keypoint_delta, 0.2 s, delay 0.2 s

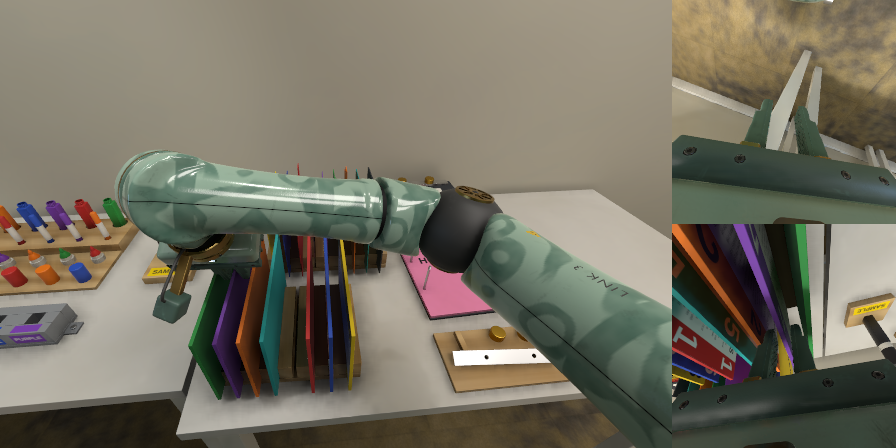R -154 329 314, -3 91 42, -100 0 -6, 17. L -189 675 84, 18 96 24, -97 21 -13, 28. Base. Head -12 37. Camera 1337, 0 61 80, 100 0 0

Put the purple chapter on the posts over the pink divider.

R500507503500501500500501500 B500500500
